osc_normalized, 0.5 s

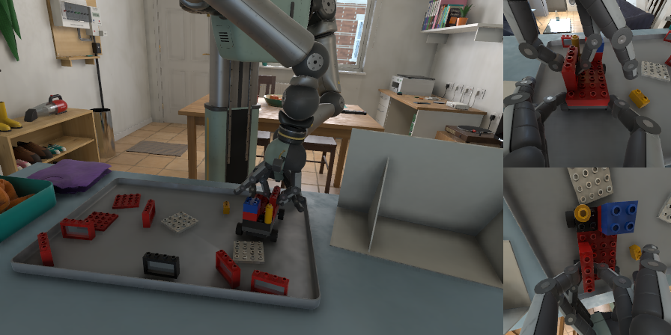R 497 -232 78, -11 -9 -99, -73 -67 14, 0, tips 0 -10 144, 23 87 141, 0 5 146, -23 81 144. L 450 -214 50, 60 -67 -43, -77 -64 -7, 58, tips 0 40 145, 23 -82 144, 0 -36 146, -23 -84 143. Base. Camera 984 -638 410, -76 52 -38, 54 84 6

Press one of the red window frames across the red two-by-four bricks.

[0.000, -0.002, 0.028, 0.000, 0.000, 0.000, 1.00, 0.000, -0.052, 0.026, 0.000, 0.000, 0.000, 0.000, 0.084, 0.046, 0.000, 0.000, 0.000, 0.000, 0.000, 0.000, 0.000, 0.000, 0.000, 0.31, 0.000, 0.000, 0.000, 0.000, 0.000, 0.000, 0.000, 0.000, 0.000, 0.000, 0.000, 0.000, 0.000, 0.000, 0.000]
